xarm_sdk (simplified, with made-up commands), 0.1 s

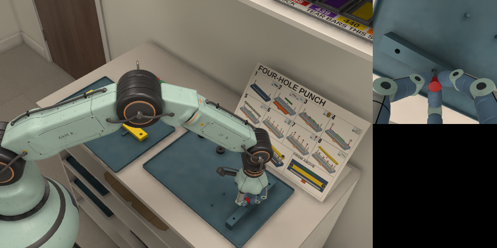R 483 -412 70, 0 -1 -100, 100 2 0, 10, tips 0 -13 146, 11 6 146, -12 7 146. Base. Camera -129 -757 1125, 49 48 -73, 70 -71 0
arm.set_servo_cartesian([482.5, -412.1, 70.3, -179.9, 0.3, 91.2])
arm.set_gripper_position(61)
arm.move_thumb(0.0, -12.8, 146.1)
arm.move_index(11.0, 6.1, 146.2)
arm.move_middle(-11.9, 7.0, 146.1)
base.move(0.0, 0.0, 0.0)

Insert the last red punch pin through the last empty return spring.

arm.set_servo_cartesian([484.1, -404.4, 95.6, -179.9, 0.3, 91.2])
arm.set_gripper_position(0)
arm.move_thumb(0.0, -0.6, 139.6)
arm.move_index(-4.1, -2.1, 136.7)
arm.move_middle(3.1, -1.4, 137.3)
